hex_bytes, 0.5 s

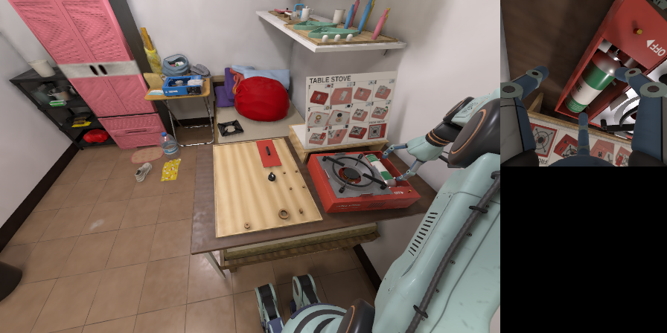R 596 492 444, -1 99 14, -100 0 -7, 108, tips 0 -66 146, 52 30 147, -52 30 147. Base. Camera 610, 0 74 67, 100 0 0

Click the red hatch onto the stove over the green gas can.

7AB8E868983C7CB7F87118008C880175C7A87FF8A07AA800800800800
